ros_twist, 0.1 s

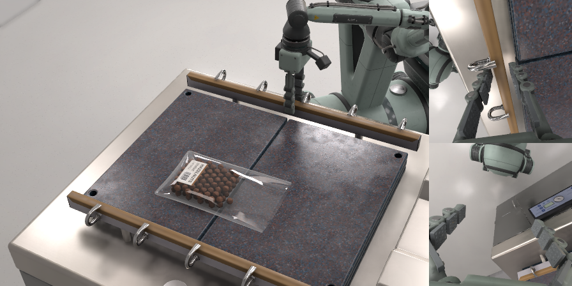R 333 14 176, 0 0 -100, 0 100 0, 116. L 478 400 80, 2 2 -100, 70 71 3, 34. Camera 955 1591 1049, -17 -74 -65, -96 27 -6

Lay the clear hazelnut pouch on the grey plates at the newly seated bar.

right_twist: {linear: {x: 0.000, y: 0.000, z: 0.000}, angular: {x: 0.00, y: 0.00, z: 0.00}}
right_gripper: {position: 0.116}
left_twist: {linear: {x: 0.040, y: 0.015, z: 0.122}, angular: {x: 0.34, y: -0.29, z: 0.00}}
left_gripper: {position: 0.034}
